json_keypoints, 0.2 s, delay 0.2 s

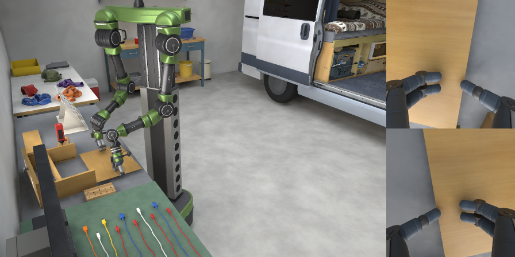R 255 -244 18, 6 11 -99, 46 88 13, 31, tips 0 -25 130, 12 23 131, -12 23 131. L 413 49 18, -6 -12 -99, 47 87 -14, 31, tips 0 25 130, 12 -23 130, -12 -23 130. Base. Camera 1551 1183 1045, -79 -44 -43, -48 88 -1
{"right": {"points": [247.4, -257.2, 137.3, 243.2, -266.2, 15.0, 266.8, -221.6, 21.5], "thumb": [0.0, -25.2, 129.5], "index": [11.5, 22.8, 130.8], "middle": [-11.5, 22.8, 130.5]}, "left": {"points": [420.6, 63.8, 137.3, 425.5, 71.1, 15.0, 401.5, 26.8, 22.0], "thumb": [0.0, 25.0, 129.7], "index": [11.5, -22.9, 130.2], "middle": [-11.5, -23.0, 130.2]}, "base": [0.0, 0.0, 0.000]}

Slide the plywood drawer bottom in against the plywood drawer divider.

{"right": {"points": [254.3, -255.9, 136.2, 254.4, -257.6, 14.9, 271.0, -226.2, 19.8], "thumb": [0.0, -8.3, 121.5], "index": [11.5, 23.1, 130.9], "middle": [-11.5, 22.9, 130.9]}, "left": {"points": [422.4, 57.8, 136.3, 423.5, 57.8, 14.9, 406.5, 26.6, 20.1], "thumb": [0.0, 8.6, 121.7], "index": [11.5, -23.2, 130.3], "middle": [-11.5, -23.3, 130.3]}, "base": [0.0, 0.1, 0.000]}
